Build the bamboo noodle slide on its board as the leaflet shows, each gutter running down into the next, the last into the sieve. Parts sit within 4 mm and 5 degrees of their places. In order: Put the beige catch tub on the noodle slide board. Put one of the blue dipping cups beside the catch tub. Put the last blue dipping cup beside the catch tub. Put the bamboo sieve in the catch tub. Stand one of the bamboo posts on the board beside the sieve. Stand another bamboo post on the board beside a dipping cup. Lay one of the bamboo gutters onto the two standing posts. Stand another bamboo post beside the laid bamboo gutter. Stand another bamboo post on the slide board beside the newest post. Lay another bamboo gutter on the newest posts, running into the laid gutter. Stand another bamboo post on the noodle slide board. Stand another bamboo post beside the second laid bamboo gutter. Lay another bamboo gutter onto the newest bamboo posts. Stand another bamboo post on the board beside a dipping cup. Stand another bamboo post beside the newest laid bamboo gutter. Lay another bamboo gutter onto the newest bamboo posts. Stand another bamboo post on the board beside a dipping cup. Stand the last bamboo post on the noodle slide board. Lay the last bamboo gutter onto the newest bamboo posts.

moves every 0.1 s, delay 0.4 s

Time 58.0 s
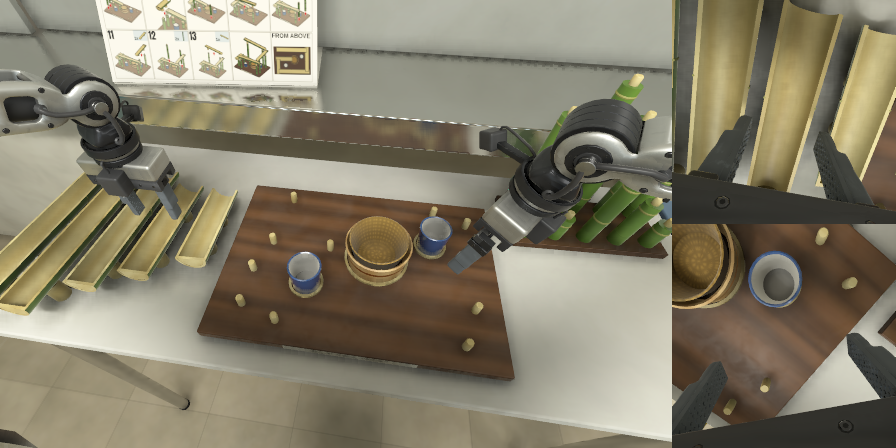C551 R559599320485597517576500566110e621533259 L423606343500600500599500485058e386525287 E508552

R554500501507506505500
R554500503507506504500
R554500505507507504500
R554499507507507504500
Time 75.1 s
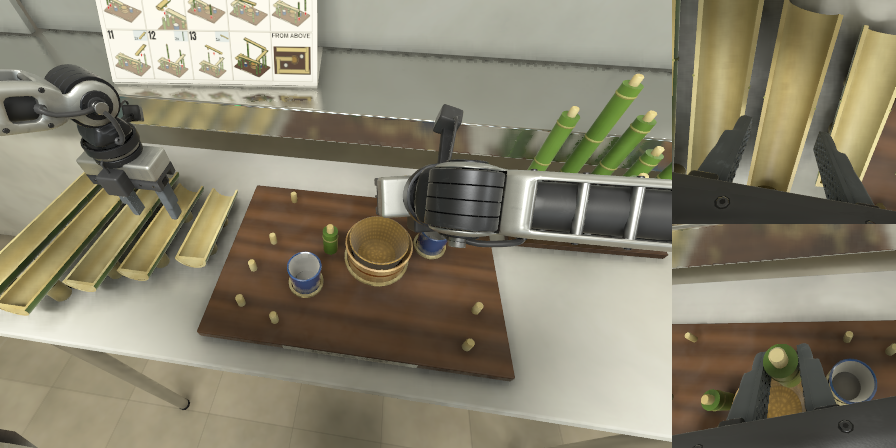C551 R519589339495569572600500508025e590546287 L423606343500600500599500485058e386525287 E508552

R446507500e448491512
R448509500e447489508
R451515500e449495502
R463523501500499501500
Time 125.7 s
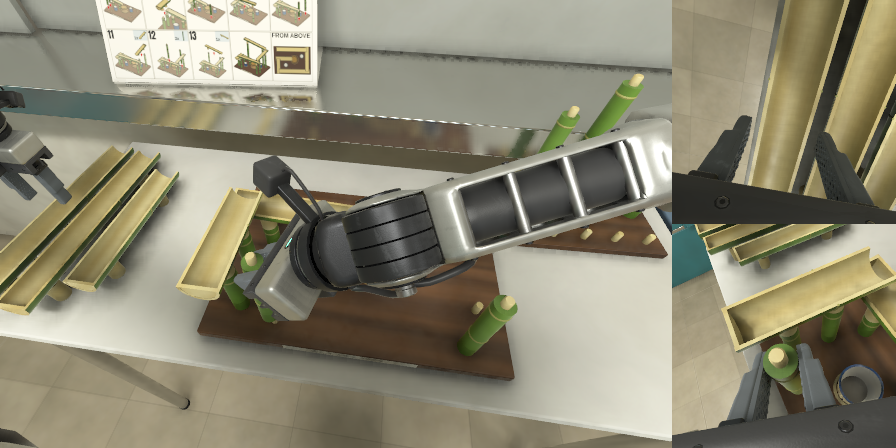C551 R473585301434569529540500592025e580532295 L372605351500600500599500485058e383528283 E508551

R503500501 L504521498500501500500
L503524499
R500501500 L501520500
R500504500 L500512500
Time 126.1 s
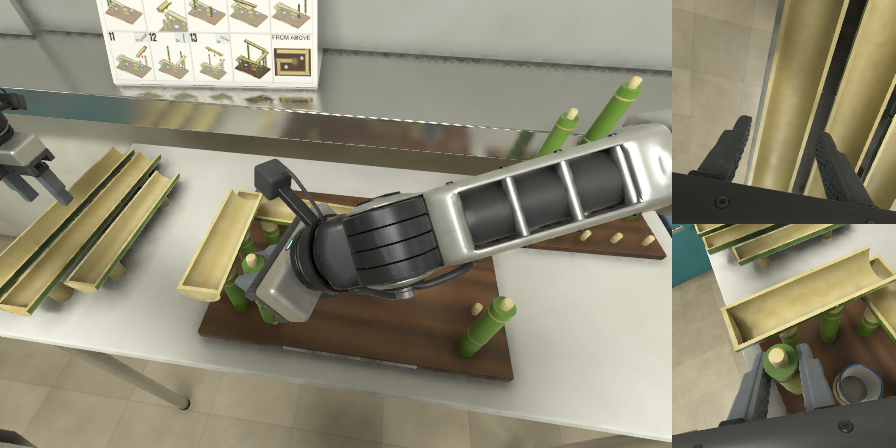C551 R474585301434569529540500592025e580532295 L372607351500600500599500485058e383529284 E508552

R500507500 L500504500
R500510500
R500513500
R500512500501500499500
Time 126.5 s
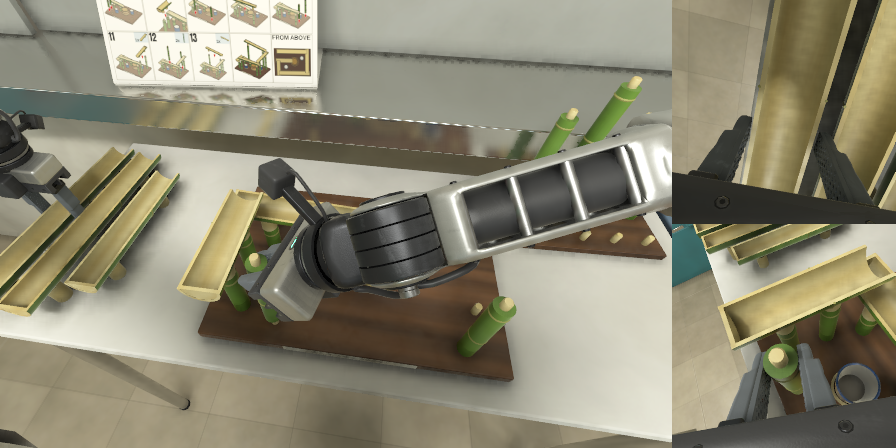C551 R474586301434569529540500592025e581532295 L373616350500600500599500484058e385532285 E508552

R500509500
hold
hold
L500500500
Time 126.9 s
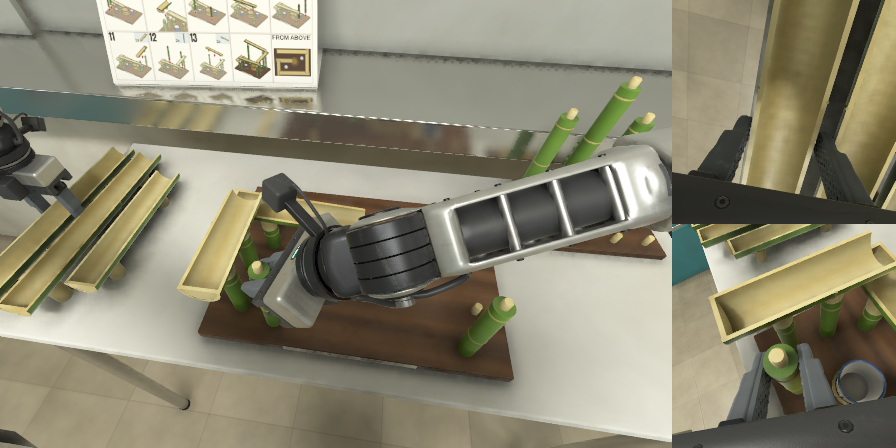C551 R474590301434569529540500592025e580537294 L373616351500600500599500484058e385532285 E508552

hold
R501502501500500500515 L500500500500500501460
L500500500500500500460
L500500500500500500490
L500500500500500500490
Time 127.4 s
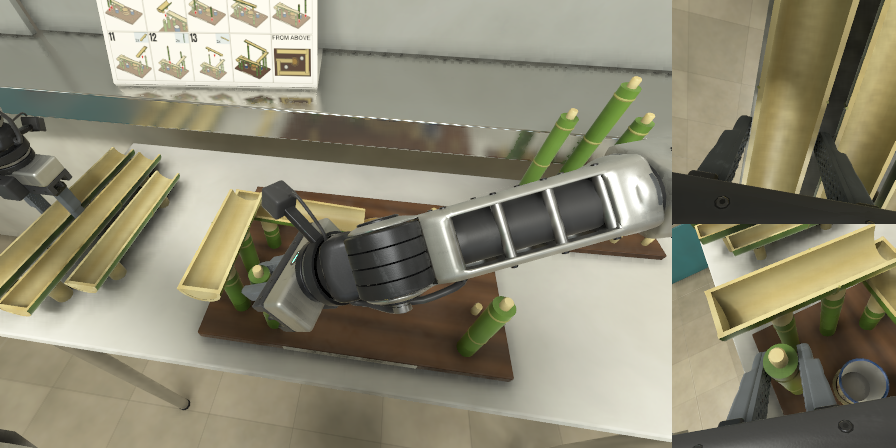C551 R474591301434569529540500592025e580537294 L373616351500600500599500484058e385532285 E508552

R500499499 L500500500500500500490
R502497498 L500496500
R505494498 L500491500
R510490496e508487499 L500483500
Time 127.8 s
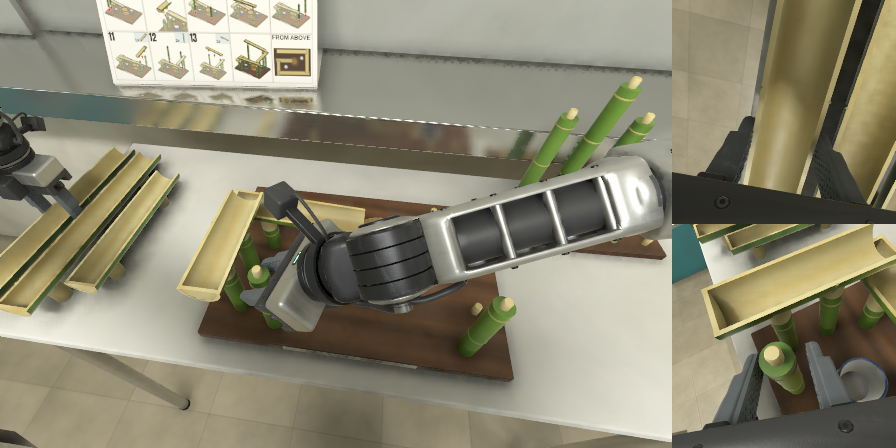C551 R474592302434569529540500592040e580538294 L373615350500600500599500484051e385532285 E508552

R515485494e513483497 L500475499
R524479495500502500500 L500465497500498500500
R533476499500504500500 L500458493500496500500
R540479508500507500500 L503456483500491500500
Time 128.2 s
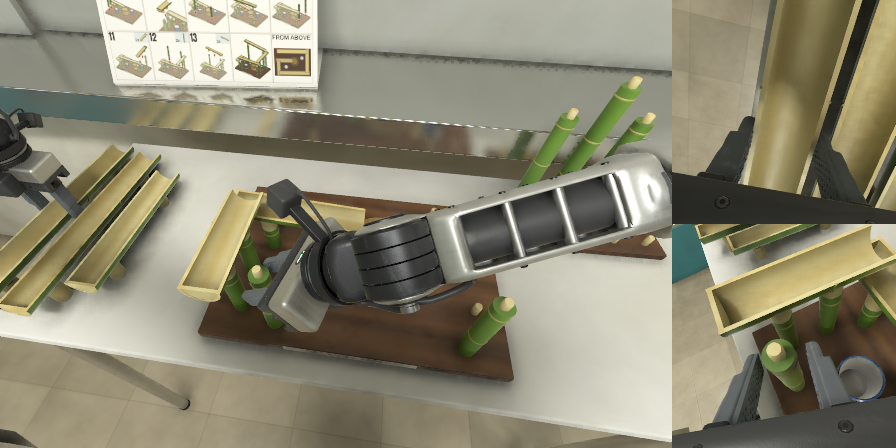C551 R477589300434569529540500592040e583535294 L373611350500600500599500484051e384530284 E508551

R543483517500510500500 L508458476499487500500
R545486521500512500500e536482472 L522464475499485500500e491496484
R546488522500513500500 L537472478499484499500e491496478
R546487523499513500500 L545478480500484499500
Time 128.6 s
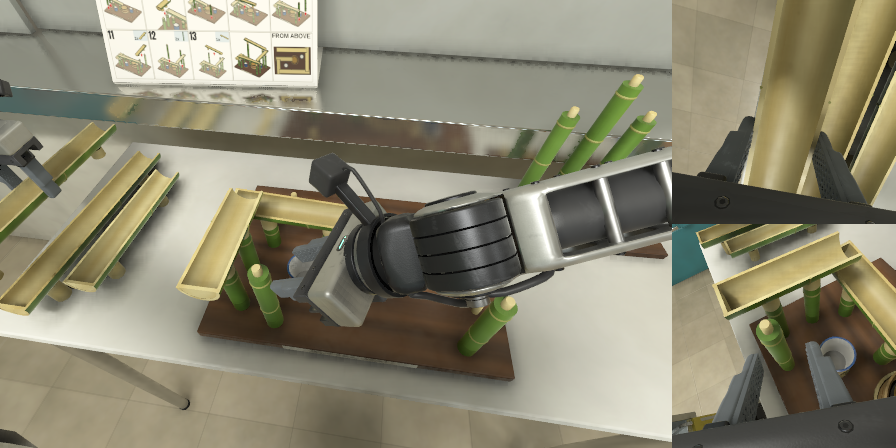C551 R490579300436569533546500589040e596527287 L373594347500600500600501491051e379525276 E508552

R546487523499512499500 L548480482500485500500
R546489523500512499500 L550482484499485500500
R546489522500513500500 L550483484499485499500
R547490522500513500500 L550483484500486499500
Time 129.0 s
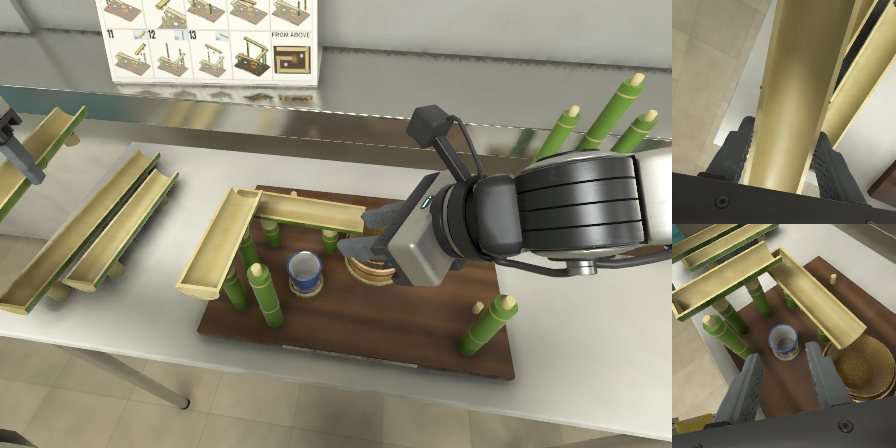C551 R510573310443569544562500579040e611520273 L387580337500600500599500515051e374523266 E508552

R547490523500512500500e516495469 L551483484500486499500
R547492523500512500500e513496472 L552485484499485499500
R548493523500513499500e509500476 L552487484499485499500e508488519
R548494522500513499500e507502480 L552488483499485499500
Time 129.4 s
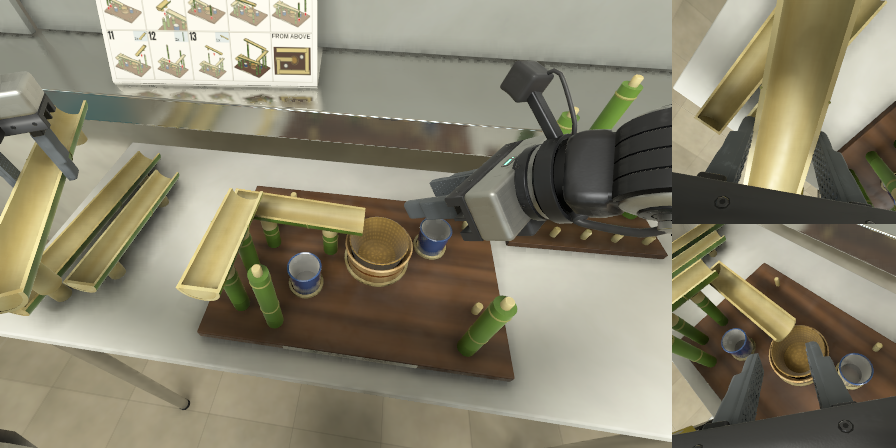C551 R531568320453569554575500566040e621518258 L408572329499600501593500537051e374522266 E508552

R548494522500513500500e506502482 L551489483499485500500
R548494522500513500500e504502486 L552491483499486500500
R548496522500512499500e503501489 L553493483499486499500
R548496522501512499500e502501492 L552494483500485499500
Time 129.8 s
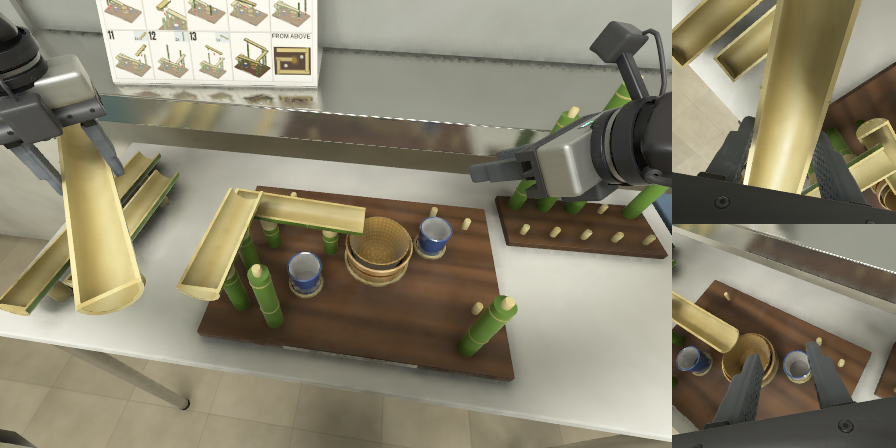C551 R552565329464570562586500550040e625517247 L430566322500600500582500558051e378517273 E508552

R548497522501513500500e501500495 L552496483500485499500
R548499523500513500500 L552498483500485499500
R543502524500511500500 L553500483499485499500
R527508524500507500500 L553501484499486499500
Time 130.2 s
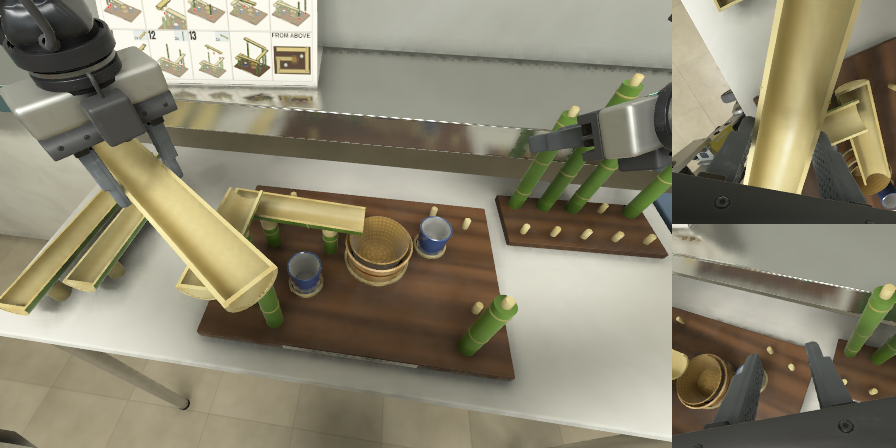C551 R573562339476570568594500533040e627518242 L453563314499600500567500574051e387511286 E508552

R511514521500504500500 L552502483500486500500
R502510513 L552503483500485500500
R500504504 L552503483500486499500e553481517
L545503484499488499500e553454498
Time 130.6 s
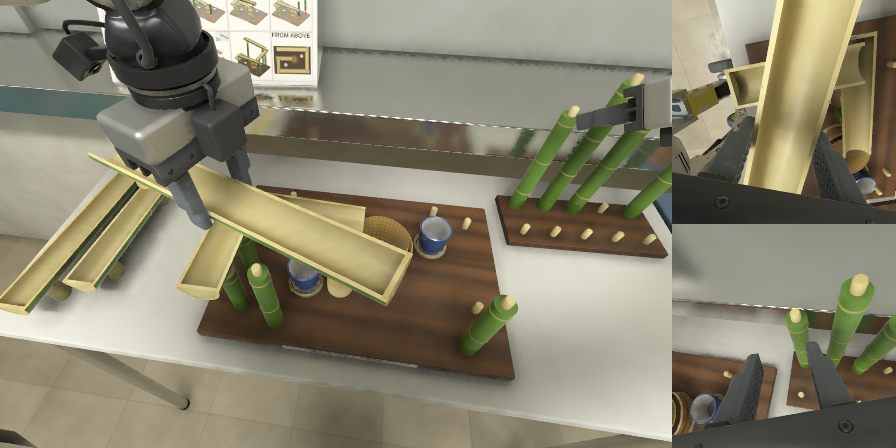C551 R591564349487570571598501518040e626518244 L476562307500600500549500587051e404504300 E508552

L537502488499490499500e553434478
L533501491500490499500e553439469
L530507492501491499500e552457470
L526515494501492499500e550473475
